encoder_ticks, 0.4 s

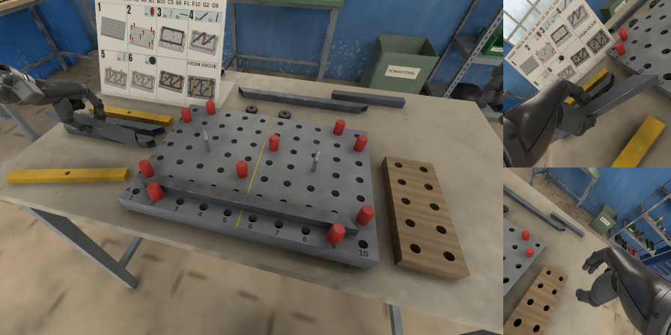R joints 131 75 -91 111 80 -93 50, 458 -387 232, 0 0 -100, 96 -29 0, 40, tips 15 19 125, 23 74 125, 7 74 125, -10 40 66, -21 39 60. L joints 115 68 -104 89 97 -49 -2, 587 372 95, 10 -4 -99, -92 37 -11, 19, tips 15 -31 124, 23 -65 126, 6 -65 125, -10 -42 56, -22 -42 51. Torso joints 207. Base. Head 0 41. Camera 141 0 440, 67 0 -74, 0 -100 0
3537,2898,1016,3306,2960,990,2615,40,15,19,125,23,74,125,7,74,125,-10,40,66,-21,39,60,3351,2818,861,3059,3153,1496,2030,19,15,-31,124,23,-65,126,6,-65,125,-10,-42,56,-22,-42,51,207,0,0,2048,2048,2510

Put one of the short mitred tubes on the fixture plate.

3537,2898,1015,3306,2960,990,2614,40,15,19,125,23,74,125,7,74,125,-10,40,66,-21,39,60,3330,2772,931,3008,3311,1417,1793,4,18,-59,112,21,-47,120,6,-52,119,-11,-43,56,-22,-42,51,207,0,0,2048,2049,2510
